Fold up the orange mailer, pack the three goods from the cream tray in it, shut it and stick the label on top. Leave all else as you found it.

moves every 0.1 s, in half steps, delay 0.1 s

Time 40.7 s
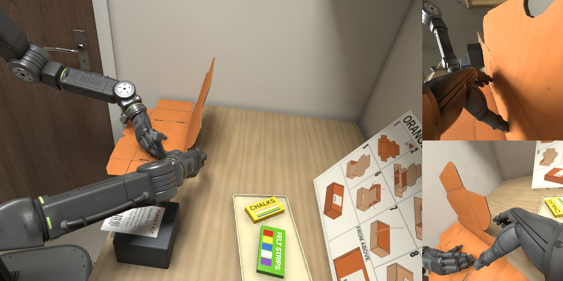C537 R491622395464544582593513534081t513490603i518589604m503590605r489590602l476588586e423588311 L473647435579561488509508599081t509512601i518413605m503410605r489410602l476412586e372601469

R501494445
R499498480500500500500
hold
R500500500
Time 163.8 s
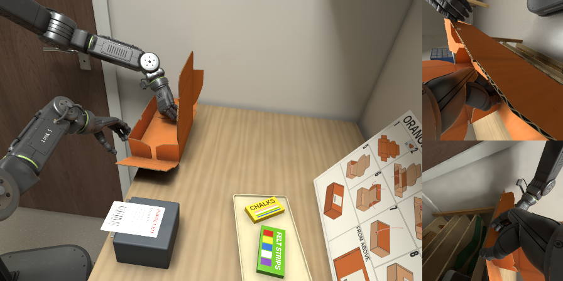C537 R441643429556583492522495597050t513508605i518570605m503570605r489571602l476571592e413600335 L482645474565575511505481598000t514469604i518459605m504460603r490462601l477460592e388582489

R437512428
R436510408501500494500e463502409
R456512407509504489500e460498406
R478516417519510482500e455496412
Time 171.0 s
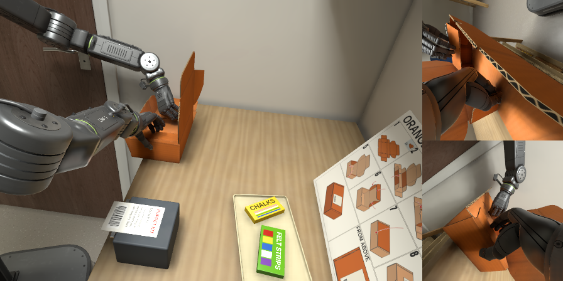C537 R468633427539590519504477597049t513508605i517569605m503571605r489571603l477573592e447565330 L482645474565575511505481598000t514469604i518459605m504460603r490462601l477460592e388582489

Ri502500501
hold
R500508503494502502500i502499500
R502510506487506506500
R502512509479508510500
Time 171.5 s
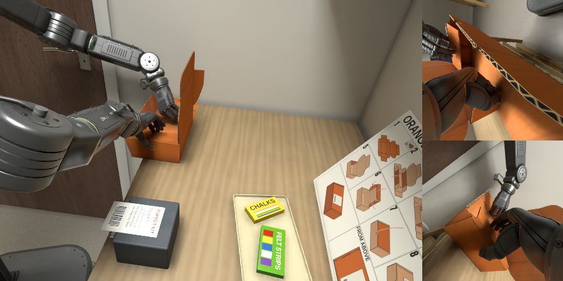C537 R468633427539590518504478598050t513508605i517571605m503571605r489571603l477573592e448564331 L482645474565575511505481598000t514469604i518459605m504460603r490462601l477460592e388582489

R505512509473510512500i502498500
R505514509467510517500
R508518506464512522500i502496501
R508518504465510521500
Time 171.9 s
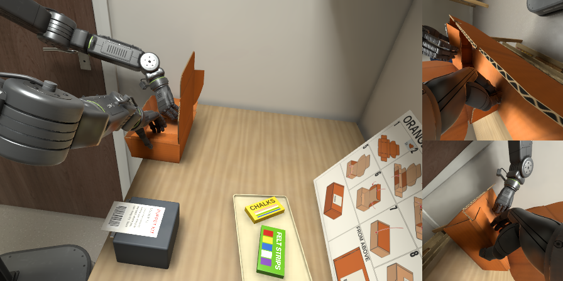C537 R469633428533594505510491599051t513508605i518573605m503571605r489571603l477573592e451555340 L482645474565575511505481598000t514469604i518459605m504460603r490462601l477460592e388582489

Ri502494501
hold
Rt500502500i501496501m500499500r500498500l500498500
Rt500507500i500495501m500498500r500496500l500495500
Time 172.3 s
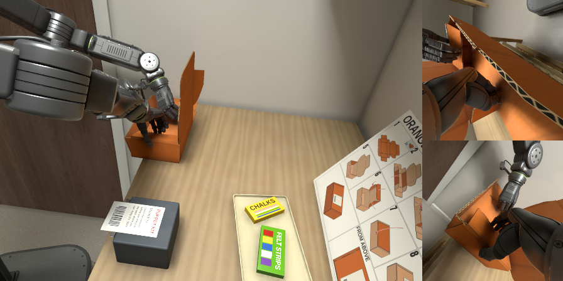C537 R469633429526596495513501599053t513507605i518574605m503571605r489571603l477573592e453550346 L482645474565575511505481598000t514469604i518459605m504460603r490462601l477460592e388582489

Rt500512499i500493500m500497499
R503522495t501518498i500489500m500495499
R506528495t502528494i500483499m501492498e494520502
R506534492494502499500t503535490i499478498m501490498e492530499
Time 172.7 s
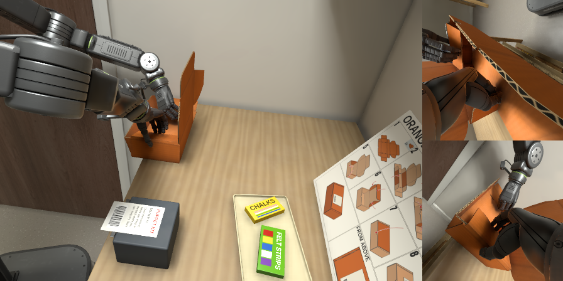C537 R469633429526597495513501599051t513510605i518575605m503570605r489567603l477568592e453550346 L482645474565575511505481598000t514469604i518459605m504460603r490462601l477460592e388582489

R508540491t503535490e489538496
R511546488494502499500t503536489i499476498m500489499r500498500l500498500e489538496
R514552488494500499500
R515558487494500499500
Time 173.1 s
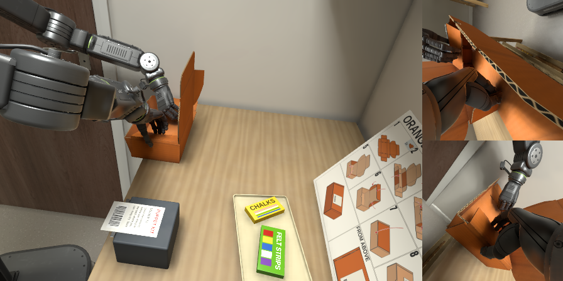C537 R469634428527596497513499599049t512512604i517576604m503570604r489566603l477567592e452554343 L482645474565575511505481598000t514469604i518459605m504460603r490462601l477460592e389582488

R520564486494502499500
R508506504498500501500 L508506504498500501500
hold
hold
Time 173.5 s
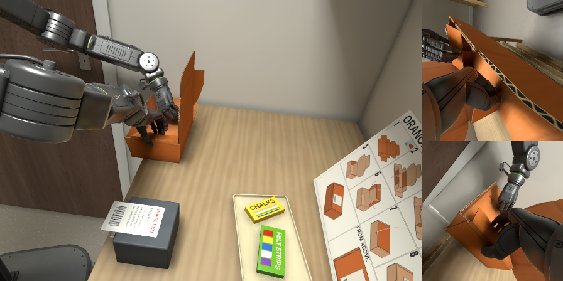C537 R469634428528596501512496599047t512513604i517575605m502571604r489565603l477566592e451555341 L482645474565575511505481598000t514469604i518459605m504460604r490462601l477460592e389582488

hold
hold
R498510488t502532491i501480498 L497506487
R497510474t502530492i501481498m501492499 L495506473
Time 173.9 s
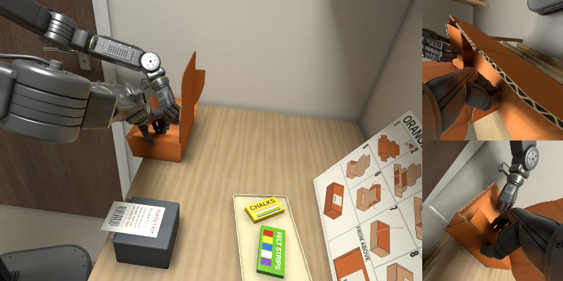C537 R470633429527596500512496599045t513513604i516572605m502567605r489565603l477566592e452555341 L483645475565575511505481598000t514469604i518459605m504460603r490462601l477460592e389582489

R493510451t502529492m501493499 L493506448
R489510428t501525493i501482498 L489508428
R487510409t501521494i501483498m501492499e497494427 L487508409
R488510401t501519495i501484499m501492499e494490424 L485508401
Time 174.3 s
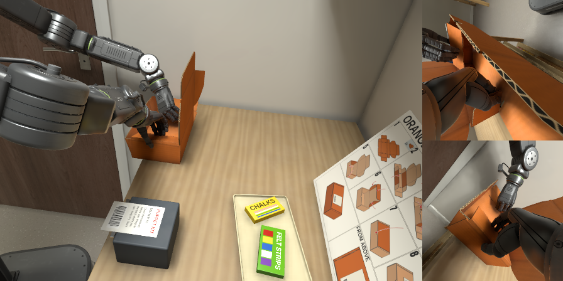C537 R469633423527596501511496599041t514517604i516573605m503569605r489565603l477566592e451555332 L482645469565575511504481598000t515469604i518459605m504461603r491463600l477460592e387583489

R488508401t500517495m501493499e491488424 L486508399
R489508405t500516496i501485499e488486427 L486508405
R489508421t500520495i500481498m501489499r500496500l500497500e488488439 L487508419
R490508438t501521494i500480498r500495500l500496500e491488455 L490508438
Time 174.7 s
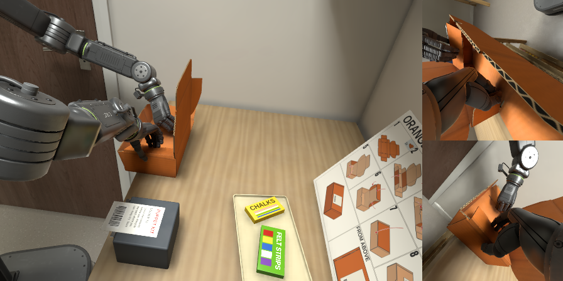C537 R468633408527596501512496599041t514517604i517573605m503569605r489565603l477566592e449554319 L481645454565575512504481598000t515469604i518459605m504461603r491463600l477460592e386585486

R494508461t501523494m501488499 L492508460
hold
Rt500521494m501489498
Rt500519495i501483499
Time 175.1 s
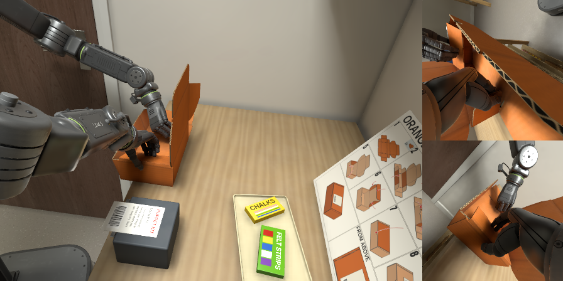C537 R467633402527596501512496599039t515518605i516571605m503568605r489560603l477562592e448553315 L480645448566575512504481598000t515469604i518459605m504461603r491463600l477460592e387586485

Rt500516496i501485499m500491499
Rt499513497i501487499m500492499
R498510494t499511497i501488499m500493499 Lt501482493i499510496m500502499
Rt499510497i501489499 Lt501500500i500501500m500501500
Lt500501500i500499500m500499500r500499500l500499500
Rt499512497i501488499 L496508495t499500499i499497500m500497500r500498500l500498500
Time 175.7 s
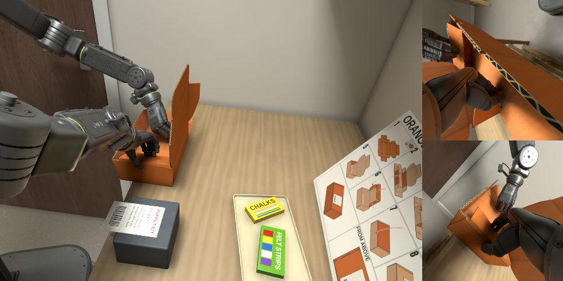C537 R467633402527596500512496599039t514517604i516571605m503567605r489560603l477562592e448553315 L480645448565575511504481598000t516473605i518460605m504462603r491463600l477460592e387586485

Rt500516496i501486499m501492499 Lt499499499i501493501m500496500r500497500l500497500
Rt500519496i501485499 Lt500500499i500494501m500496500r500496500l500496500
Ri501484499m501491499 Lt499505499i501484501m500489501r500486502l499488500
Lt498512500i500479501m500483502r499484502l498482500
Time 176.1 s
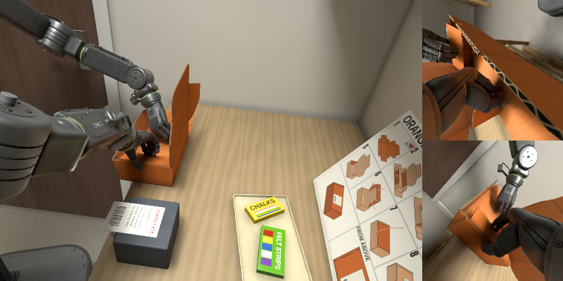C537 R467633402527596500512496599039t514518604i516571605m503567605r489560603l477562592e448553315 L480646448565575511505481598005t515475604i518458603m504456603r491458600l477455592e387586485

Rt500517496i501485499 Lt498518500i501469500m500480502r499482502l500478500
Rt500516496m500492499 Lt499517500i500463498m500480501r499482501l500484501
Rt500515496i501486499 Li499464498l501489500
Rt500514497 Lt500504500i499469497m500492500r500489500l501494499
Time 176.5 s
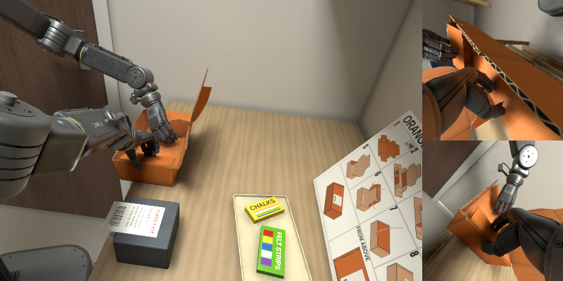C537 R467633402527596500512497599039t514518605i516571605m503567605r489560603l477562592e448553315 L480645448565575511505482598048t513493604i516432602m503432605r490436602l477432593e387586485

Ri501487499 Lt500499500i500477498r500493500l500495499
Rt500513497 Li501485499
Li502490500
Rm501493499 Li503494501
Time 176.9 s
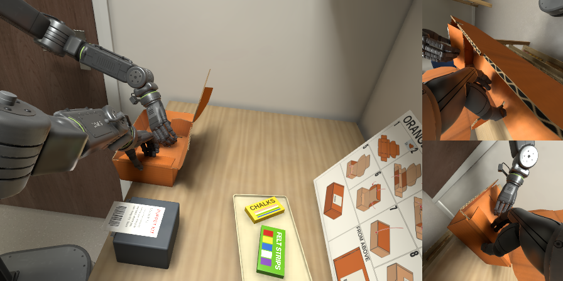C537 R467633402527596500512497599039t514517605i516571605m503567605r489560603l477562592e449552315 L480645448565575510505482598056t513493604i513418601m503429605r489429602l477427592e386586485

L503498500i504497502
Rt500513497 L506478508i505499503
L512456514504500502500i505501503
L514436520504500505500t500498500i504502502
L511418519503500513500t500493500i500509501m500502500
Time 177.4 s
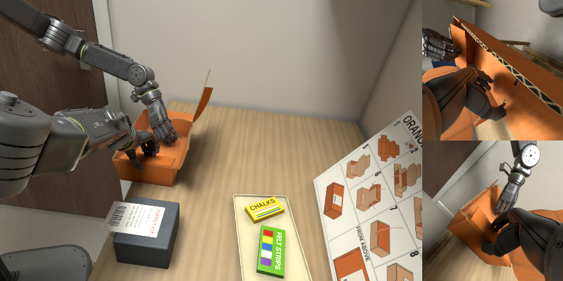C537 R467633402527596500512496599039t514517605i516571605m503567605r489560603l477562592e449552315 L481641449565575511505482598056t513492604i518418605m503429605r489429602l477427592e387584488

L506406516502498524500t499500500i499503500m500500501
L502414512496490529500i499505500m500499500
L496438508488478529500i500505500m500499500
L494466505478468524500t500502500
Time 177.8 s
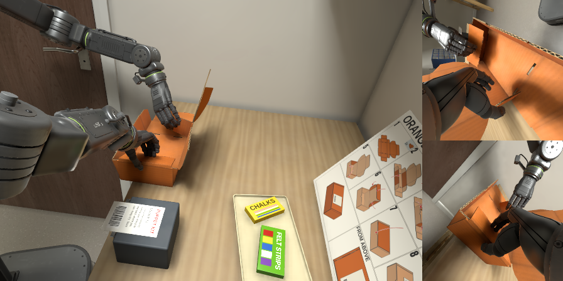C537 R467633402527596500512497599039t514517605i516571605m503567605r489560603l477562592e449552315 L481628452556582512504482598052t512491604i518424605m503429605r489429602l477427592e391578491

L491484505473462520500t500499500i500501500
L490492503471460519500t501500500i500502500
L488494505470460517500
L488494505470460517500t500501500
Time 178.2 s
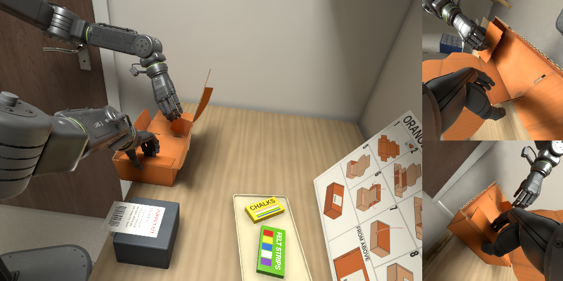C537 R467633402527596500512497599039t514517605i516571605m503567605r489560603l477562592e449552315 L480625453543590510486496599050t513491604i518428605m503429605r489429602l477427592e389579492

L491494505470460517500
L490494503470460517500
L490494503472460516500
L488496505473458515500e478502511
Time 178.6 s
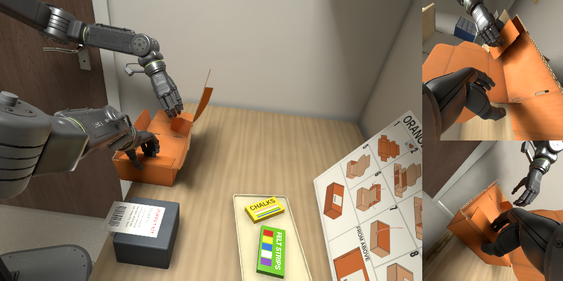C537 R467633402527596500512497599039t514517605i516571605m503567605r489560603l477562592e448552315 L478624454533594503464509593050t513492604i518429605m503429605r489429602l477427592e385580493

L488498505477456514500
L487502503482454513500
L486508499486452512500
L486510499491450511500
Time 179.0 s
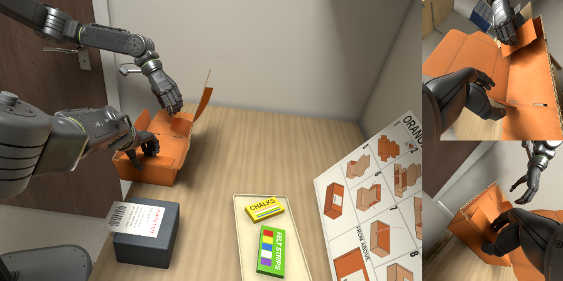C537 R467633402527596500512497599039t514517605i516571605m503567605r489560603l477562592e448552315 L476624454526597499442517580050t513492604i518429605m503429605r489429602l477427592e381580495

L486512499492450512500
L486510499493450511500
L484510500493450511500
L484510500493450511500
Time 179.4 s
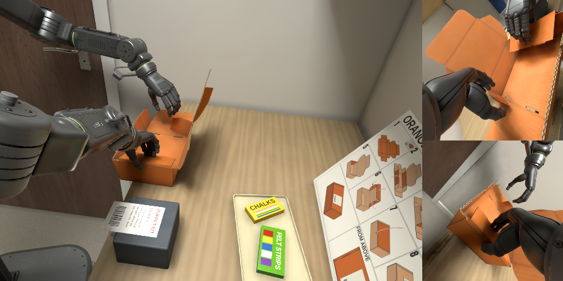C537 R467633402527596500512497599039t514517605i516571605m503567605r489560603l477562592e448552315 L473626455520598500422515560050t513492604i518429605m503429605r489429602l477427592e377583494

L484510500493448511500
L486510502493448511500
L486510499493448511500
L484510500493448511500
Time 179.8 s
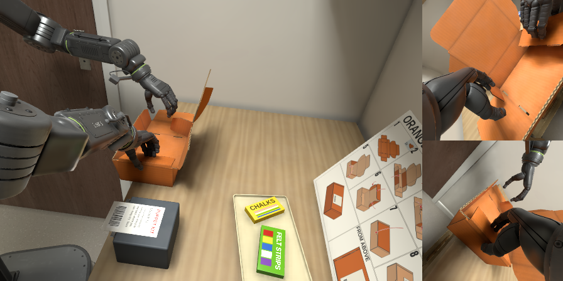C537 R467633402527596500512497599039t514517605i516571605m503567605r489560603l477562592e448552315 L471628455513599501407512535050t513492604i518429605m503429605r489429602l477427592e374588490

L484512500493450511500
L488508502495458509500
L492506499498472507500
hold
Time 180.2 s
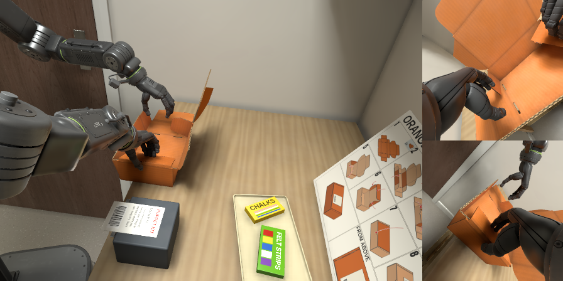C537 R467633402527596500512497599039t514517605i516571605m503567605r489560603l477562592e449552315 L468630455508600500401508510050t513492604i518429605m503429605r489429602l477427592e372592485

hold
hold
hold
hold
Lt500505501i500494499m500498500
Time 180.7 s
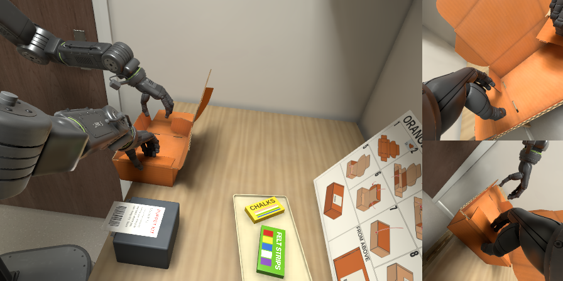C537 R467633402527596500512497599039t514517605i516571605m503567605r489560603l477562592e449552315 L468630455507600500400507506050t513492604i518429605m503429605r489429602l477427592e372593484

Lt500517499i500480496m500487498r500493499l500497499
Lt499529493i500472492m500474494r500483498l500490497
Lt499531487i500468486m500467489r500472492l498477488
Lt500524486i500478488m500472487r500472489l497472480
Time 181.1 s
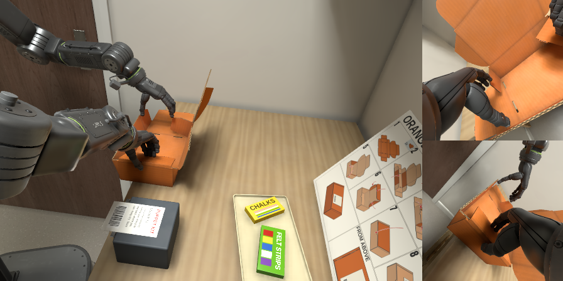C537 R467633402527596500512497599039t514517605i516571605m503567605r489560603l477562592e449552315 L468630455507600500400507506081t512518600i518402598m503406600r489413600l476416588e372593484

Li500488491r500476487l498479483
hold
Lt501502497
L500502500l500497497
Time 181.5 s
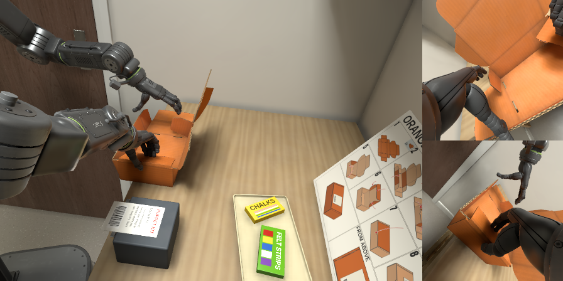C537 R467633402527596500512497599039t514517605i516571605m503567605r489560603l477562592e449552315 L468630455507600500400507506081t513531590i518390589m503390591r489390588l474396571e372593484

L503516500
L503530500
L503536500
L500532500
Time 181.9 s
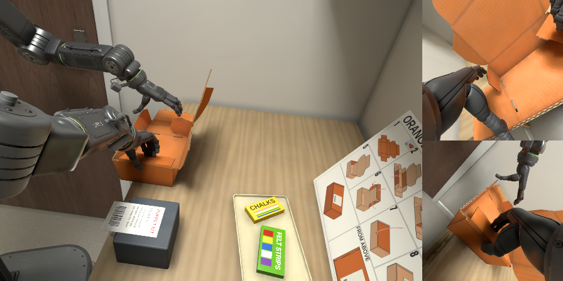C537 R467633402527596500512497599039t514517605i516571605m503567605r489560603l477562592e449552315 L468633456506600500400506506081t513531589i518390589m503390591r489389587l474396571e372594483

L496526501499500498500
L490522501499500496500
L486526502499500493500
L483530498499500490500t500500501i500502502
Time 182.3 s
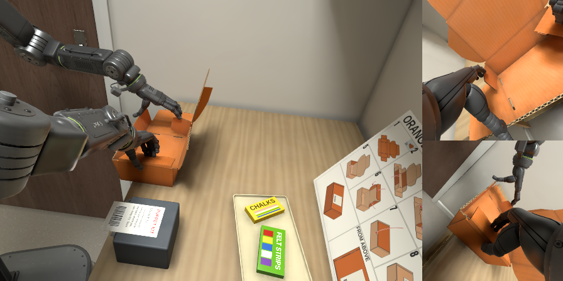C537 R467633402527596500512497599039t514517605i516571605m503567605r489560603l477562592e449552315 L468636456508600500401508506081t511531588i518388587m503389591r489389587l474395571e371594483

L482532497500500487500t502500501i500503503
L482538497500500487500t503500501i500503504
L487528497t504500500i501505504
Lt504500500i501506505
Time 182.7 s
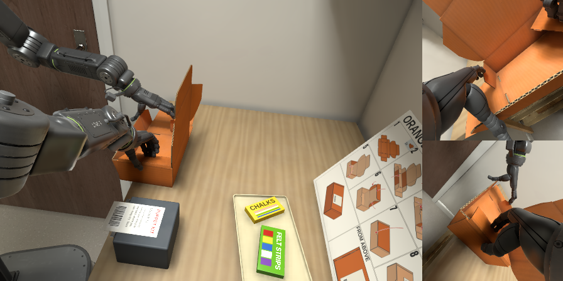C537 R467633402527596500512497599039t514517605i516570605m503567605r489560603l477562592e449552315 L465639456515599499401515506081t511531589i517386587m503389590r489389587l474395571e365595483

Lt504500500
Li500508506
Li500510507
Li500511508
Lt492493507i502504505m501504506
Lt492492507
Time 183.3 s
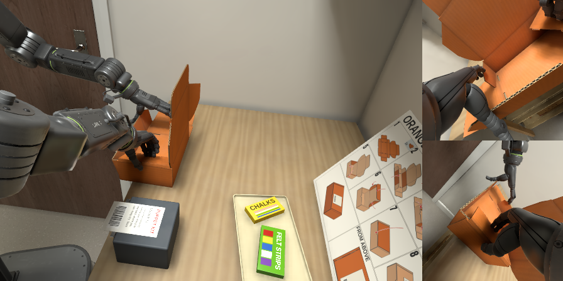C537 R467633402527596500512497599039t514517605i516570605m503567605r489560603l477562592e449552315 L465640456517599499402517506081t512531589i518386586m503389591r489389587l474395570e364596483

Lt494494506m500504506
Lt501500500i501506505m501505505
Lt504502499i499506505m501505505
Lt506507497i498507505m501505505
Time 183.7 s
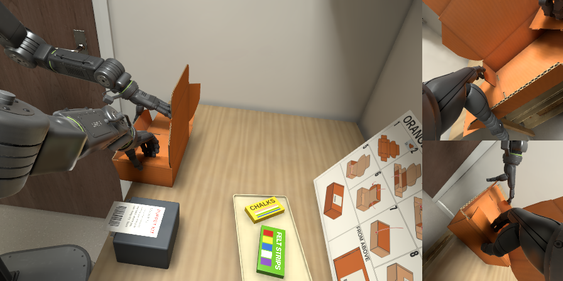C537 R467633402527596500512497599039t514517605i516570605m503567605r489560603l477562592e449552315 L464640456517599499402517506081t505523597i519384586m503394598r489389587l474395570e364596483

Li497505505m501505505
hold
hold
Lt504500500i498505504m501498500
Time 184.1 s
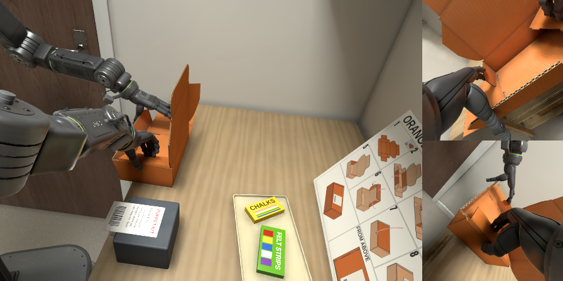C537 R467633402527596500512497599039t514517605i516570605m503566605r489560603l477562592e449552315 L465640456517599499402517507081t507523597i519384587m503396602r489389587l474395570e364595483

Li499505504m501497499
Li500505505m502496500
Lt503498502m503497499
Lt501498502
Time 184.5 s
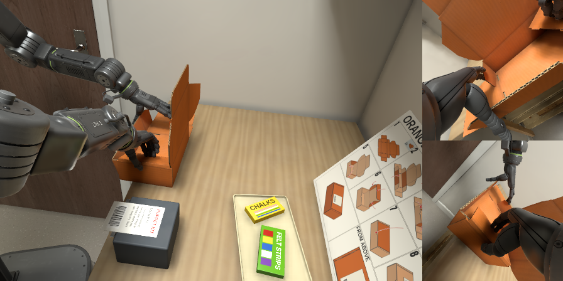C537 R467633402527596500512497599039t514517605i516570605m503566605r489560603l477562592e449552315 L464640456517599499402517507081t509524597i519384587m503393602r489389587l474395570e364596483

Rt500512497i501488499l500499500 Lm503502500
R497510497507498499500t499510498i501490499m500495499r500501500l500501500
R497508497520494496500t499503499i501494500m500498500r500504500l500504500
R496508498532490494500t499496500i501498500m500502500r500508500l500507500
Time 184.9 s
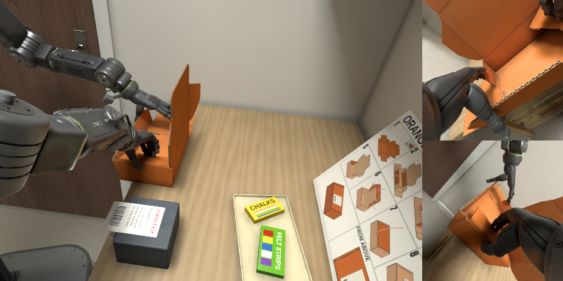C537 R467633402528596502512495599039t514516604i516569605m503566605r489560603l477562592e447554313 L465640456516599499402516507081t507519599i520384587m505393601r489389587l474395570e364595483

R496506498538488492500t499494500i501500500m501503500r500508500l500507500
R494504499542488491500t499494500i502500500m501504500l500505500
R494500499544488490500t500496500
R496500498536490490500i502500500 Lt500499500m498501500
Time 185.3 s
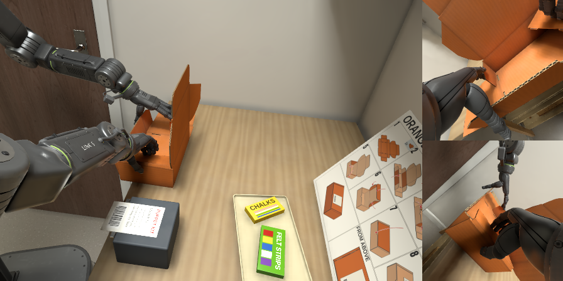C537 R466634403530593523505475597047t512509604i517569605m504568605r489569603l477570592e440564306 L465640456516599499402517506081t509520599i520384587m505394602r489389587l474395570e364596483

Lt497497501m496502500
Rt501502500 Lt495494502m495502501
R499502498504498499500t501505500i499497500m500499500r500495500l500496500 Lt496494502
Rt501509500i499495500m500498500l500495500 Li501506505m501500500
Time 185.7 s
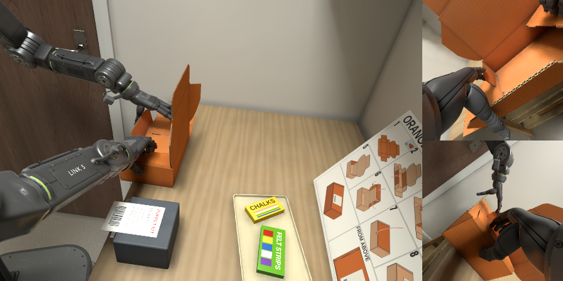C537 R466633403532588535501463593050t512507604i518569605m504569605r489569603l477571592e435569303 L465640455516599499402516506081t505518600i519384587m501396602r489389587l474395570e364596483

R498500501t500509500 Lt500497500
Rt500509500i500495500r500497500l500497500
Rm500498500
Rr500497500l500497500 Lt498498501m502499500
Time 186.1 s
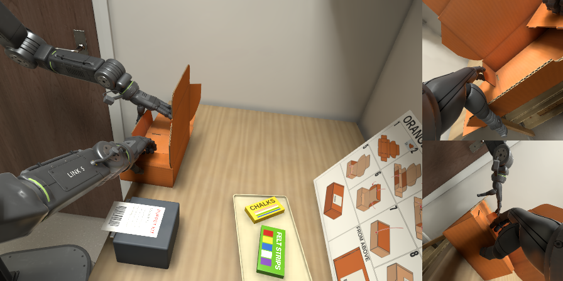C537 R466634403532588536501462593043t512511605i517566605m504567605r489564603l477565592e435569303 L465641456516599500401516506081t504515600i520388590m502396602r489389587l474395570e364596482

Rm500498500 Lt495496501m501499500
Rt499503500i500497500r500497500l500497500 Lt495496501
Rm500499500
Rt499501500
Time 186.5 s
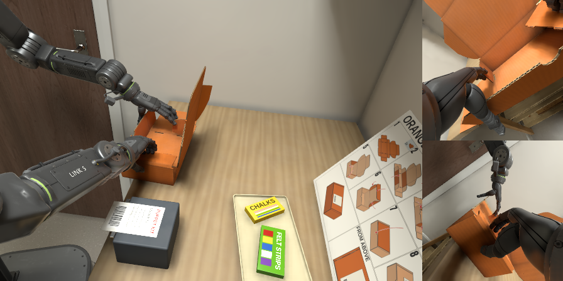C537 R466633403532588536501462593040t513513605i518565605m504565605r489561603l477562592e435569303 L465641456515599500401515506081t500511601i520390592m503394602r489389587l474395570e365596482

hold
Lt505504499i499507504m500502499r500504504l501504505
Lt513517492i498504501m500499493l501502503
Lt513520488i498499497m500497492r500499500l499499498
